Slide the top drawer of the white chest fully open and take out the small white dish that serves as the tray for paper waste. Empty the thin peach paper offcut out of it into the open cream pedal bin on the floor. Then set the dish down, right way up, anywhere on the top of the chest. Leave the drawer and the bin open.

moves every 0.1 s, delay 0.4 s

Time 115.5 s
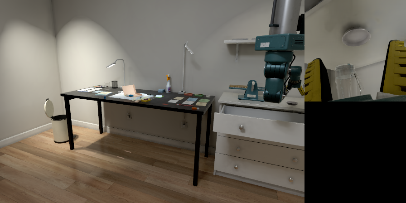C514 R782575629538581545423500564092e706561562

hold
hold
hold
hold
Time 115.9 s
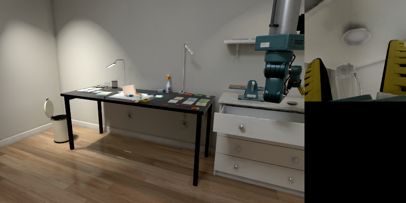C514 R782575629538581545423500564092e706561563

hold
hold
hold
hold
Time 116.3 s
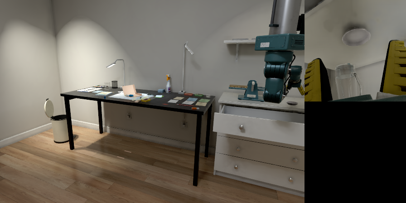C514 R782575629538581545423500564092e706561563

done
